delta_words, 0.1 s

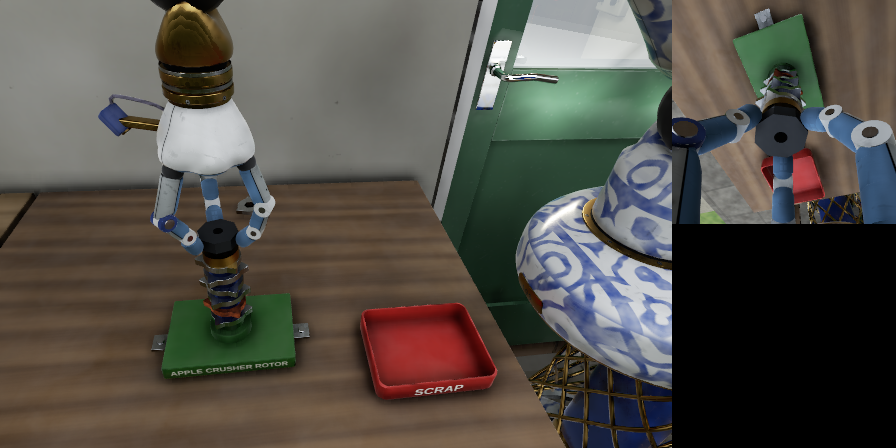R -113 295 366, -1 100 0, 64 1 77, 38, tips 0 -29 147, 20 12 147, -25 13 147. Base. Camera 478, 3 61 79, 100 -6 0

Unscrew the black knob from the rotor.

R right 1 near 1 ccw 18 close 16t500518493i483490491m520490491 B500500500
